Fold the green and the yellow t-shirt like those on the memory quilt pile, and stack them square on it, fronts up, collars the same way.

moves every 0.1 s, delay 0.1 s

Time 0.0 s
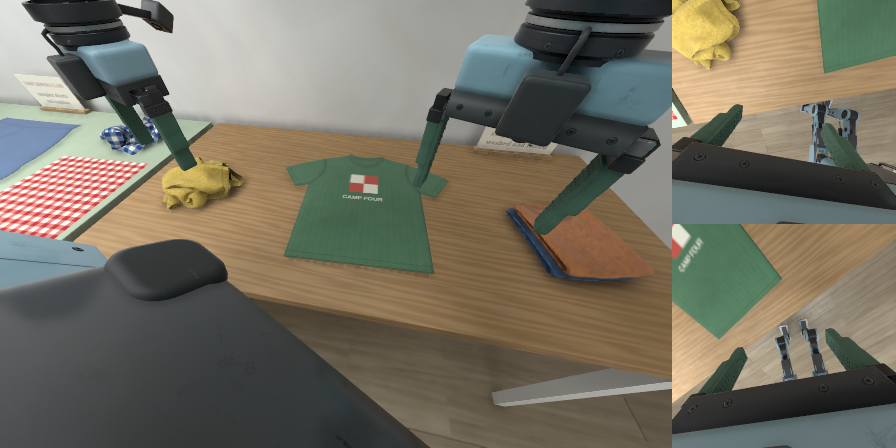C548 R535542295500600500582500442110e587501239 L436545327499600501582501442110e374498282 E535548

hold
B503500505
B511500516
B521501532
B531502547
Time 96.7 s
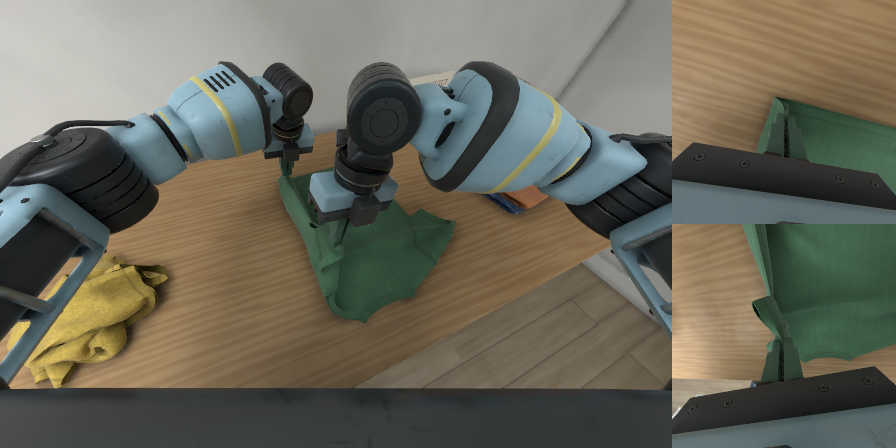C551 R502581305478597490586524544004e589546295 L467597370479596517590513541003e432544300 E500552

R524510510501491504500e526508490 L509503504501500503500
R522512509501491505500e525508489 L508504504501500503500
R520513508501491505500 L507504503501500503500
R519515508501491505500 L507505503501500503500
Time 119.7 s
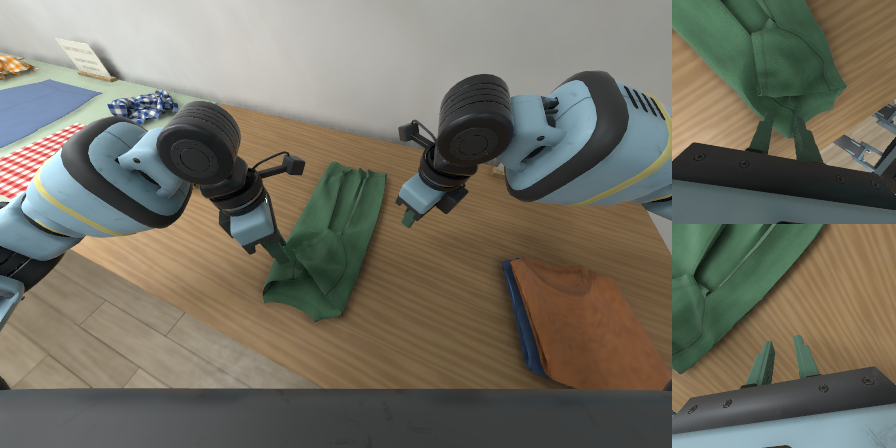C551 R536586318499598518572489568028e611541284 L475590302522597495531488406028e393560286 E500552

R491501472498483501500 L506500486503507501500
R490502473499483502500 L506500485503506501500
R489502472499483502500 L506500484503506501500
R489502471499483501500 L507500484504507501500
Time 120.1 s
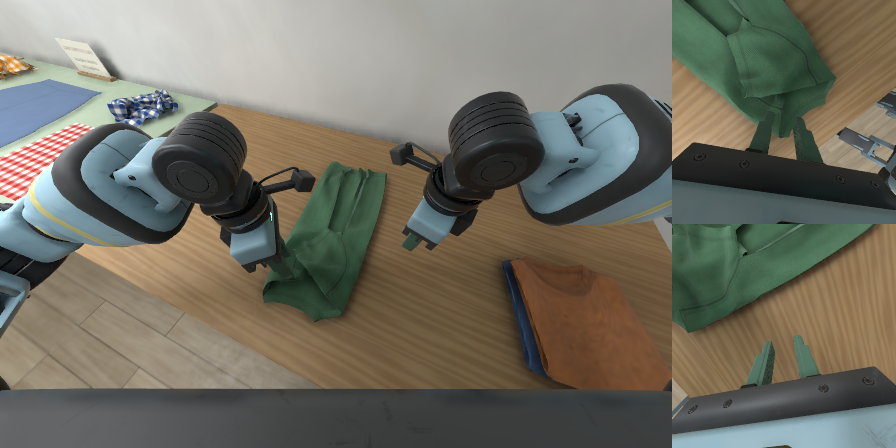C551 R533586305492599515552491585028e612543283 L478589296520598498522494403028e395560287 E500552

R488503470499483501500 L509500483504507501500
R488503470499483501500 L509500482503507501500
R488504469499483501500e497501503 L510500481503507501500
R487504469499484502500e494501504 L511500481503507501500
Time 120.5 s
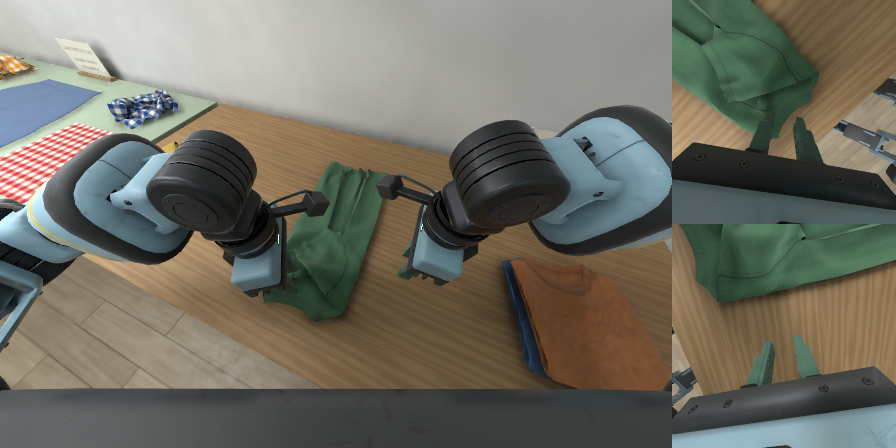C551 R528587294488599512532493594028e611544283 L481589289519598501512499401028e398560288 E500552

R487504469499484502500e492502505 L512500480503507501500
R488504472499485501500 L511500481503506501500e515492508
R491503479499488501500 L508500485503504501500e510487507
R494503486499493501500 L505500491501503500500e507489504
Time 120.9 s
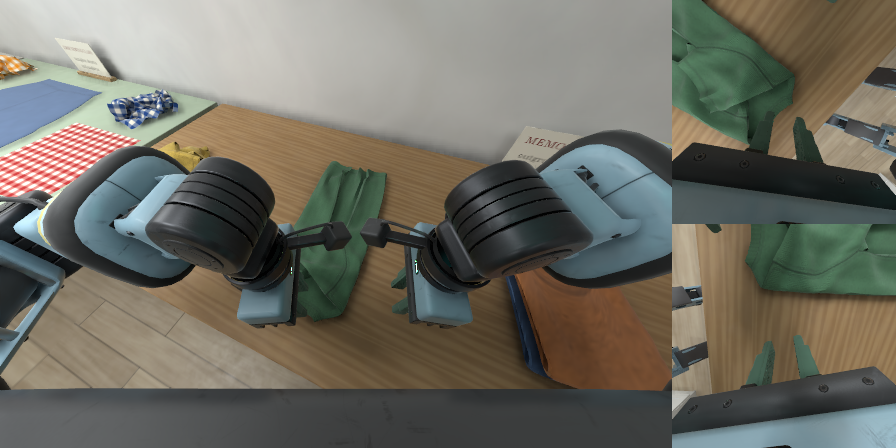C551 R522589279483598507506494600028e607545286 L487589280517598505502504400028e406558293 E500552

R497501493500497500500 L503500496500501500500e502494503
R499500498500499500500 L501500499500500500500
hold
R500500501
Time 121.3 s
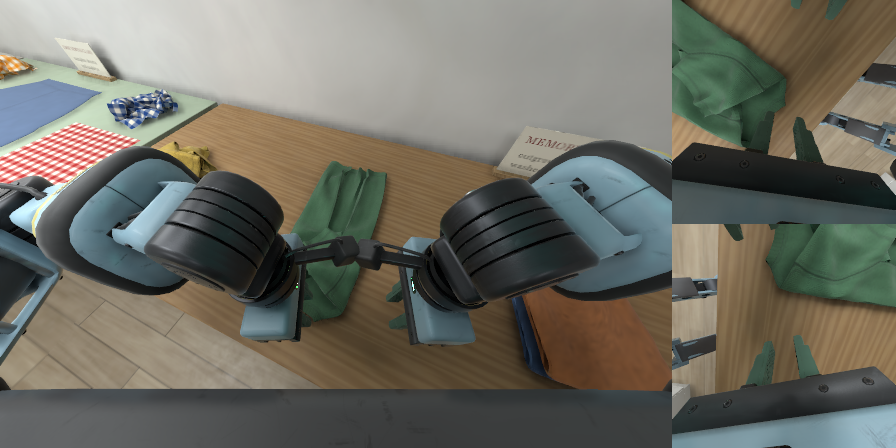C551 R521589277482598506502495600028e607545287 L488589278517598505500505400028e407555293 E500552

hold
B500502497
B501507493
B502513488
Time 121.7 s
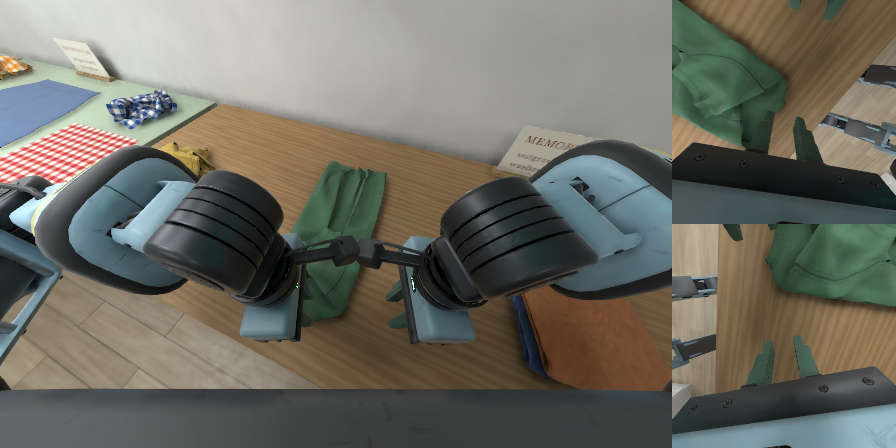C551 R521589277482598506502495600028e606545287 L488589278517598505500505400028e406556293 E500552

B504518483
B505523478
B505526473
B505529470
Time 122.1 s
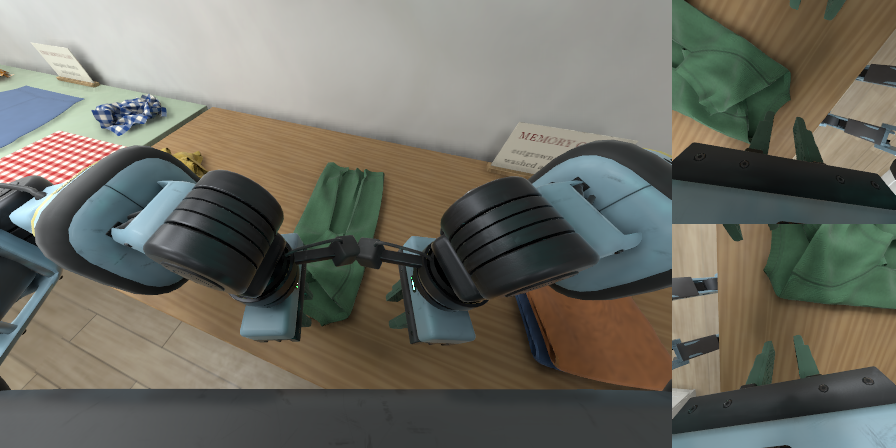C551 R521589277482598506502495600028e607545287 L488589278517598505500505400028e407556292 E500552

B506532468
B507534466
B507536464
B507536464
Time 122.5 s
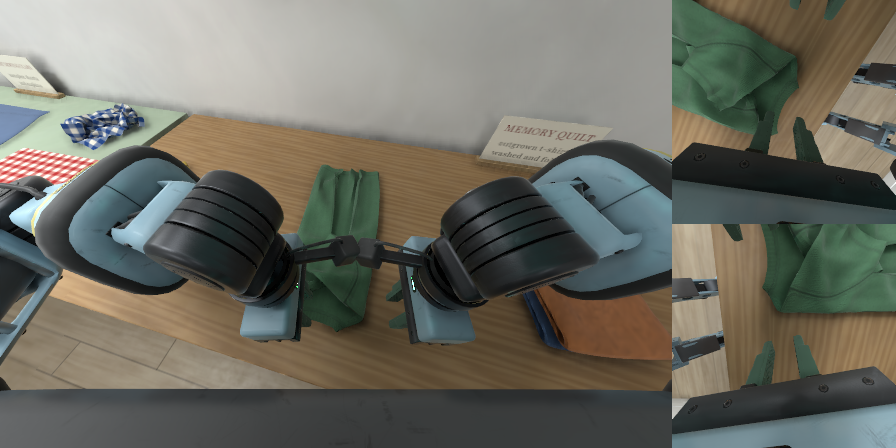C551 R521589277482598506502495600028e607545287 L488589278517598505500505400028e406556293 E500552

B507536464
B507535465
B507533467
B506531470
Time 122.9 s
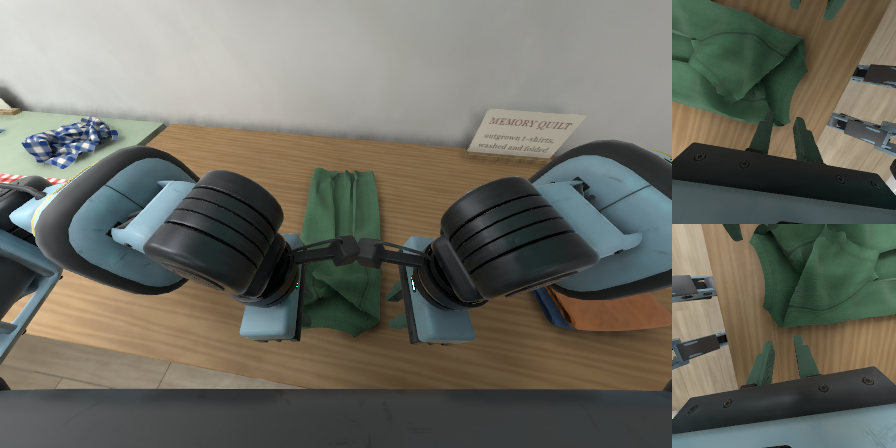C551 R521589277482598506502495600028e607545288 L488589278517598505500505400028e407556292 E500552

B505528472
B504524476
B504519480
B503515485
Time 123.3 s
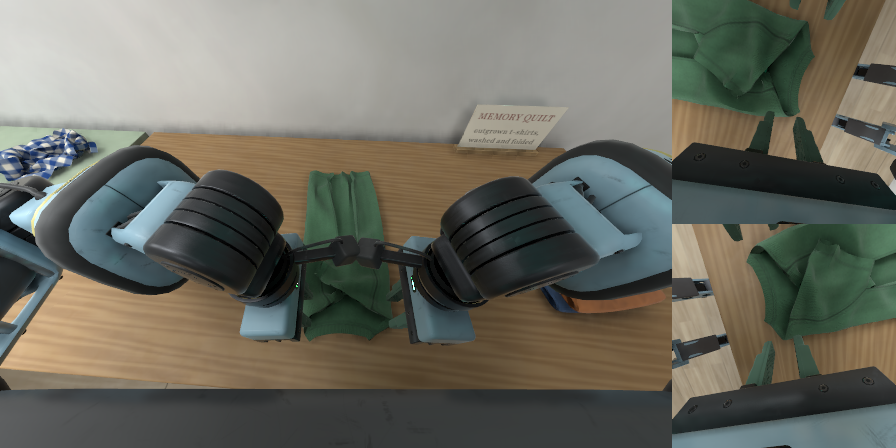C551 R521589277482598506502495600028e607545287 L488589278517598505500505400028e407556293 E500552

B502510490
B501505495
hold
hold
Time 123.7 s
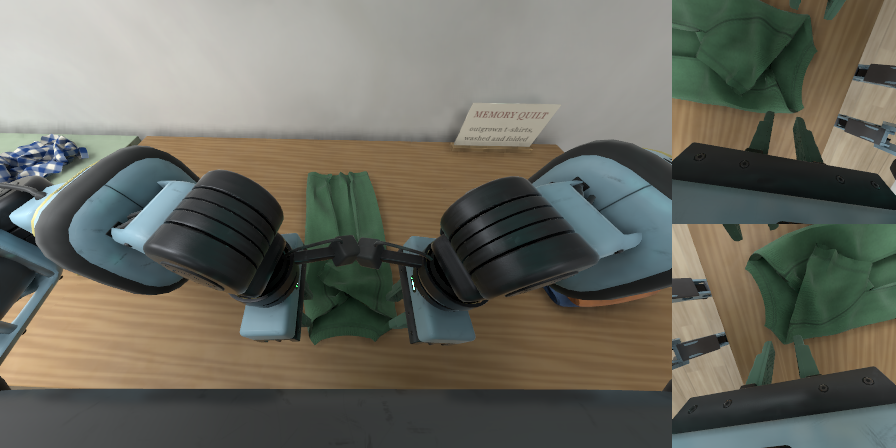C551 R521589277482598506502495600028e607545287 L488589278517598505500505400028e407556293 E500552

hold
hold
R500501500 L502502500
R500503500 L504503499
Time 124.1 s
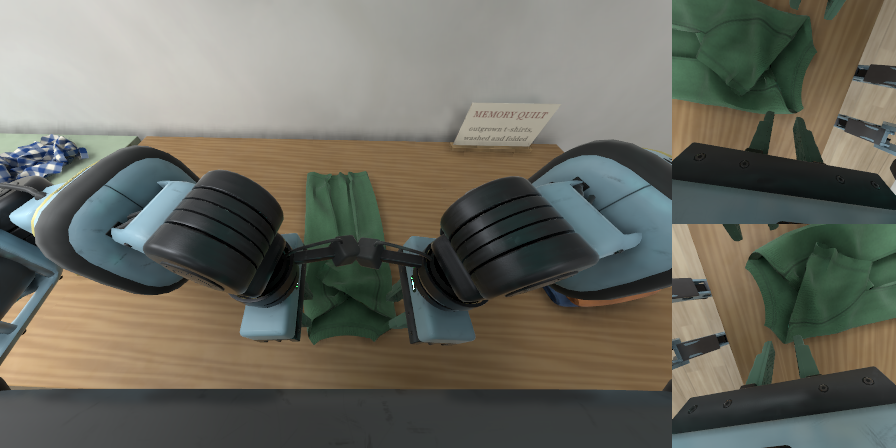C551 R521589277482598506502495600028e607545287 L488589278517598505500505400028e407556293 E500552

R501505500 L506506499
R501507500 L508509499
R501509499 L508510499
R500510500 L506510499
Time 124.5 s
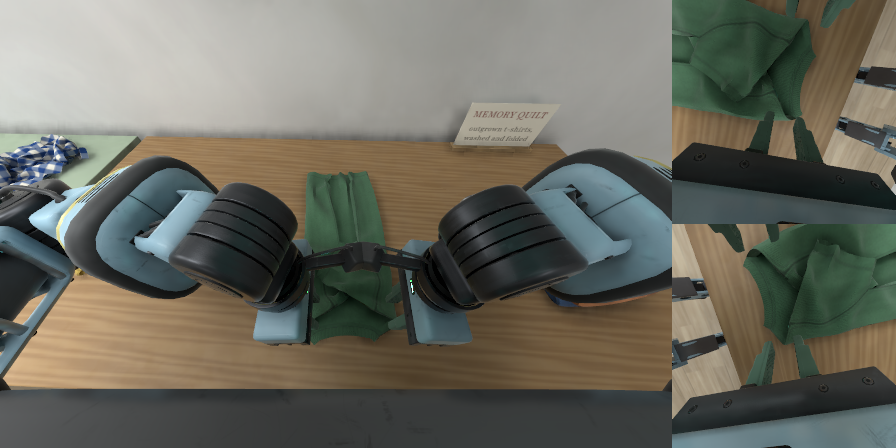C551 R521592277482598506502495600028e607547286 L491593278517598505500505400028e410558294 E500552

R500509500 L504510499
R500509500500500499500 L503510499
R500510500 L500510500
R500510500500500499500 L498510500500501501500
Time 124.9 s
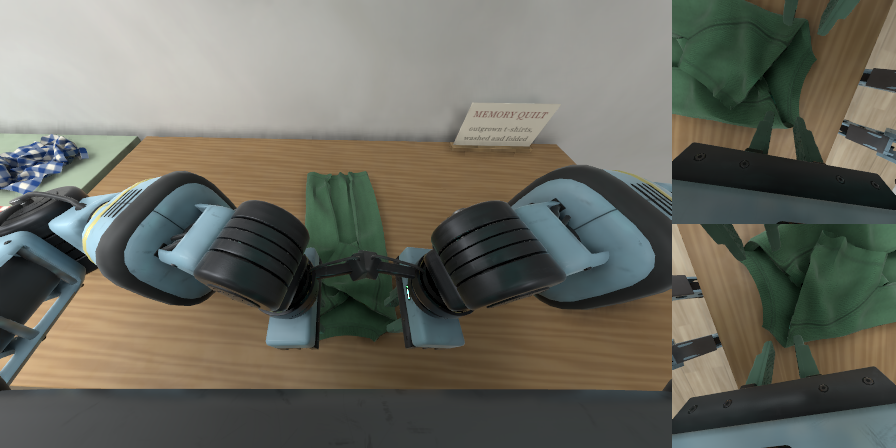C551 R521597277483598505502495600028e607550286 L492597278517598505500505400028e410561293 E500552

R500510500500500498500 L495510500500501502500
R499511500500500498500 L493510500500500502500
R499511500500500498500 L491510500
R500509500 L490509501500500501500
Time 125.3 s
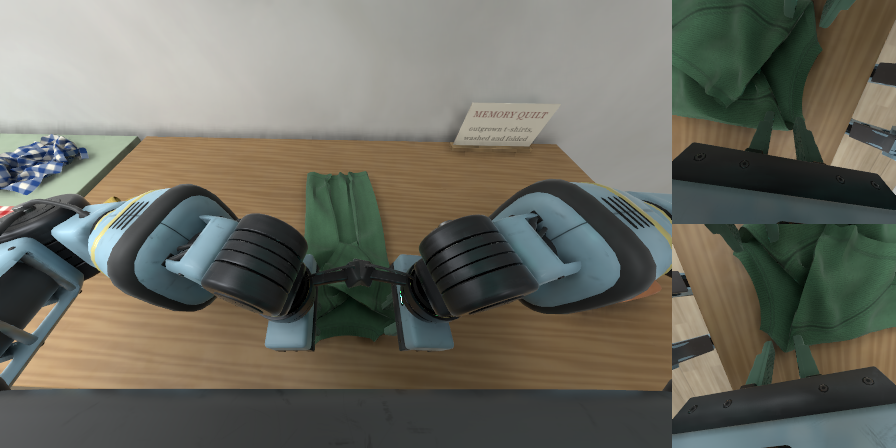C551 R521601277486599505501495600028e605552287 L490601278515599505499505400028e408563292 E500552

R500508500 L490507501
R500507500 L492506500
R500505500 L494505500
R500503500 L496503500
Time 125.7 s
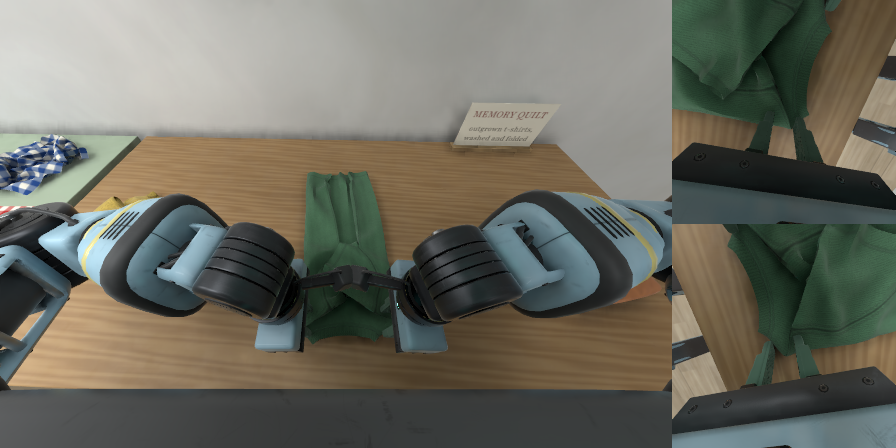C551 R521604277486599505501495600028e605554286 L486604278514599505499505400028e404564290 E500552

hold
L499500500
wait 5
R500501500 L500501497
R499502501 L499502494500499501500
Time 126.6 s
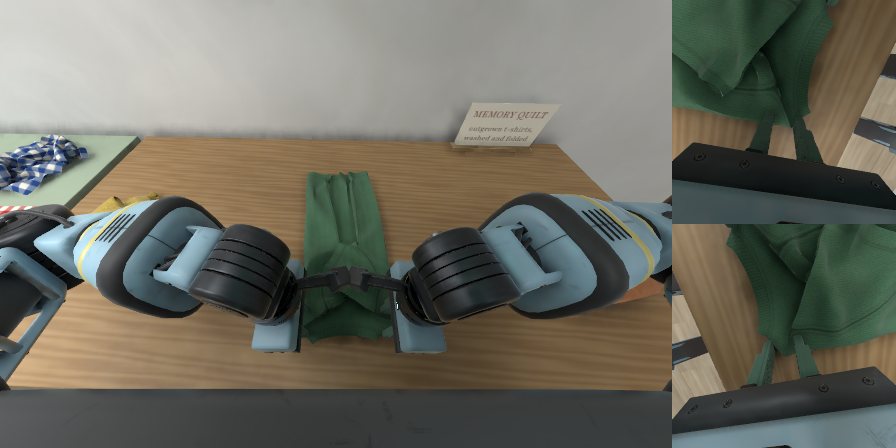C551 R521605277486599505501495600028e605555286 L485604278514599505499505400028e403564290 E500552

R499502501 L499502495
R500502500 L500502498500500500500
R500503500 L501502499
R500503500 L501502500
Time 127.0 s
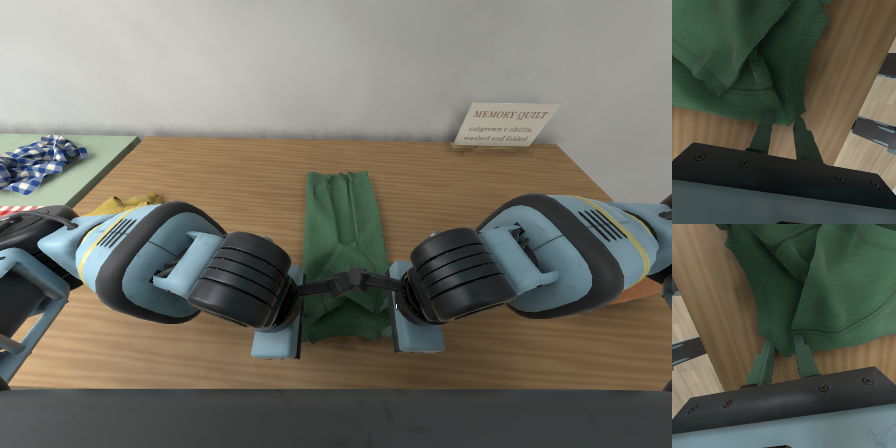C551 R521605277486599505501495600028e605555286 L485605276514599505500505400028e404565290 E500552

L500502500
L500502501
L500502501
L500502500
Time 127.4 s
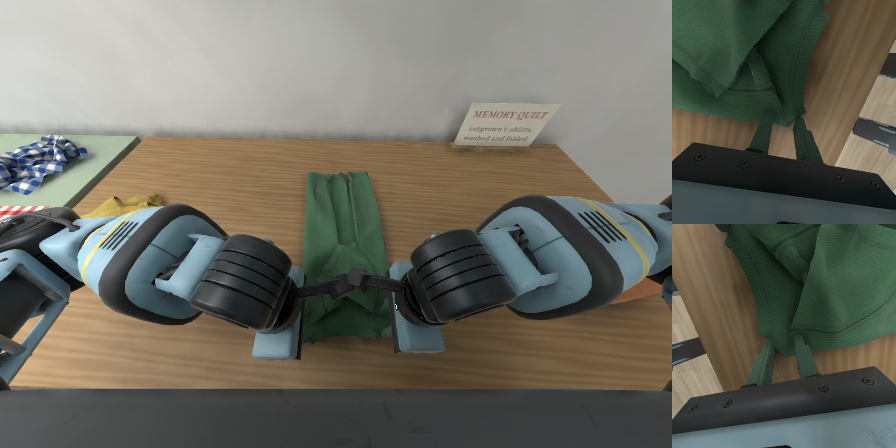C551 R521605277486599506501494600028e605555286 L485606276514599505500505400028e404565290 E500552

hold
L500502500
hold
R500503500500500500494 L500502500500500500496
R500503501 L500502501
R500503502499500500490 L500502502499500500492
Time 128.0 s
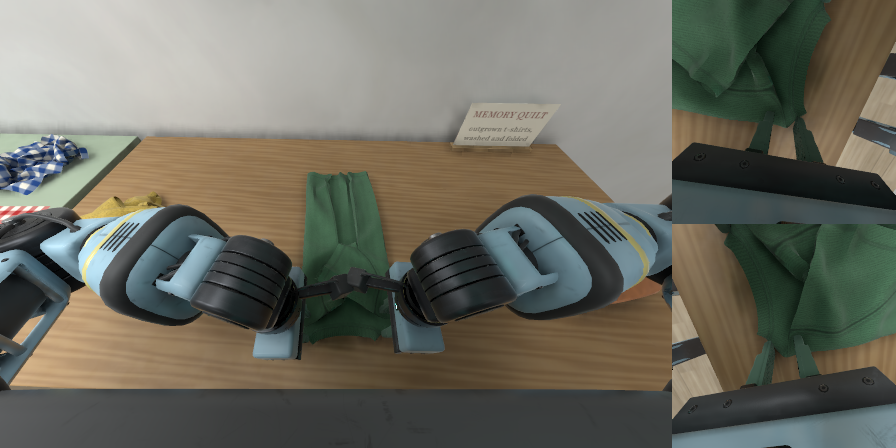C551 R521605277486599506501494600022e605555286 L485606276514599506500506400025e404565290 E500552

R500502502499500500496 L500502503
R500503502499500500497 L500502502500500500497
R500503503 L500502503
R500502503499500500495 L500503503499500501494
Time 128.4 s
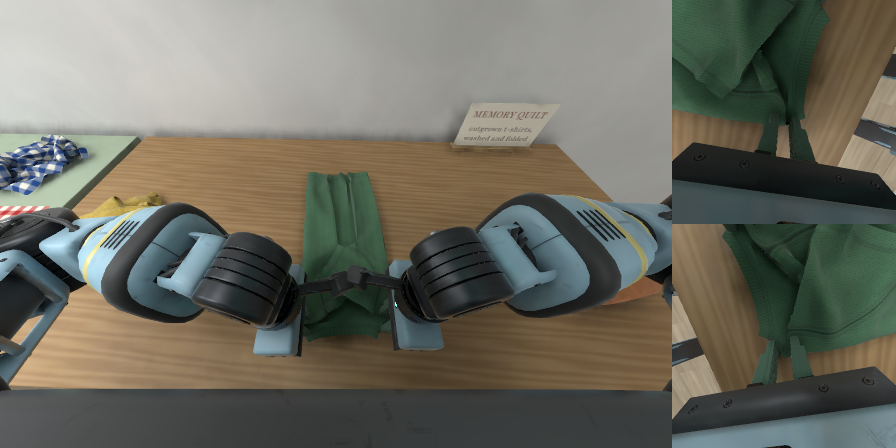C551 R521605278486599506501494600014e605555286 L485606277514599506500506400015e404565290 E500552

L500502503
R500503502500500500495 L500502503500500500495
R500503504500500500495 L500502504500500500495
R501502504 L500502504
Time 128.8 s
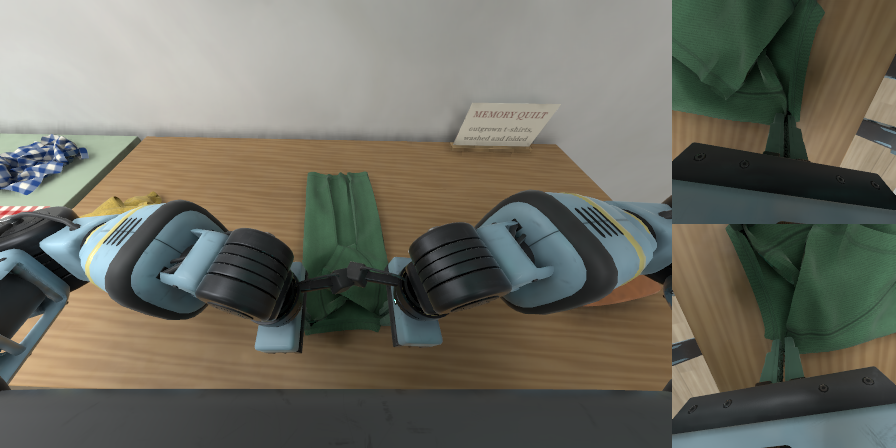C551 R521605279486599506501494600004e605555286 L486606278514599505499506400003e404565290 E500552

R501503504
hold
R500502501500500500490
L499503501
